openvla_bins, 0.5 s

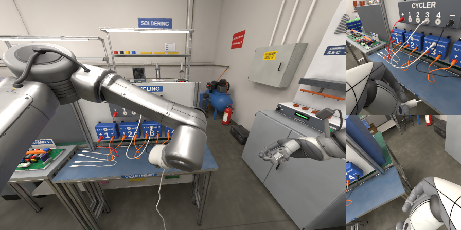R 312 149 402, -82 53 24, 34 10 93, 10, tips 17 32 122, 18 70 124, 7 47 80, -11 44 72. L -16 182 446, 24 65 72, 91 11 -40, 1, tips 17 -35 122, 20 -56 124, 7 -49 67, -11 -47 60. Base. Camera 1341, 0 -90 -44

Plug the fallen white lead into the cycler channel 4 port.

128 128 128 128 128 128 25 128 128 128 128 128 128 128 128 128 128 128 128 87 63 159 124 81 100 0 127 128 128 128 128 128 128 128 128 128 128 128 128 128 128
